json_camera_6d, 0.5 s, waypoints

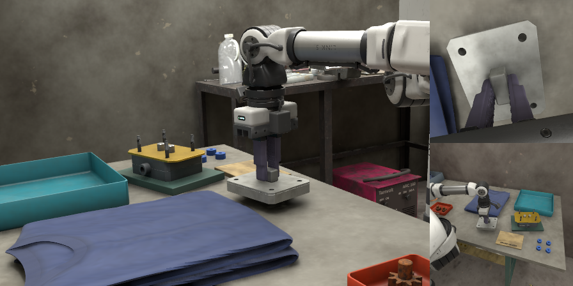R 94 52 992, 5 97 22, 78 -17 59, 18. Base. Camera 328, -6 -97 -22
{"arm": {"position": [0.094, 0.052, 0.992], "rotation": [-0.618, -0.143, 0.773, 0.785, -0.174, 0.595], "gripper": 0.018}, "base": [0.000, 0.000, 0.000]}

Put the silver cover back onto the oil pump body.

{"arm": {"position": [0.054, -0.040, 1.002], "rotation": [-0.626, -0.142, 0.767, 0.778, -0.170, 0.605], "gripper": 0.000}, "base": [0.000, 0.000, 0.000]}
